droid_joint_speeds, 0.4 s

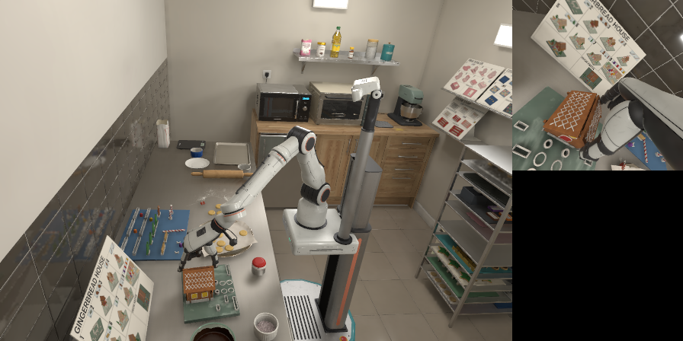R joints -38 23 101 -54 38 53, 618 350 122, 2 -8 -100, 99 12 1, 81, tips 20 -2 178, 21 136 180, 9 64 89, -14 61 79, -31 59 72. Torso joints 581. Base. Camera 558 1387 1100, -12 -88 -46, -99 11 6

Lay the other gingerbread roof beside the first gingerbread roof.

[0.00, -0.04, -0.02, 0.05, 0.05, -0.09, 0.40, 0.000, -0.020, -0.002, 0.000, 0.014, -0.003, 0.000, 0.000, 0.000, 0.000, 0.000, 0.000, 0.000, 0.000, 0.000, 0.000, 0.000, 0.000, 0.000]
